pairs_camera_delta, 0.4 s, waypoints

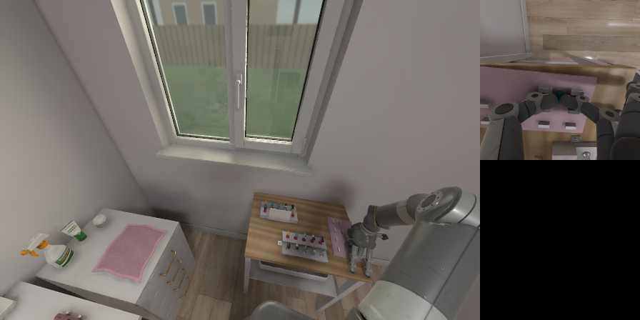R 583 459 839, 0 80 61, -21 59 -78, 4, tips 0 -16 158, 30 120 161, 0 11 160, -30 115 166. Base. Camera 891, 0 -79 -62

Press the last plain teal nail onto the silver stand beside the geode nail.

position x=-6 y=-42 z=-35 rotation rx=+0.1 ry=-1.4 rz=-1.1 grip=-4 thumb thumb_x=+0 thumb_y=+4 thumb_z=-2 index index_x=+0 index_y=-11 index_z=+8 middle middle_x=+0 middle_y=-6 middle_z=-4 ring ring_x=+0 ring_y=-2 ring_z=+1 | base forward=+0 left=+0 turn_left=+0.0
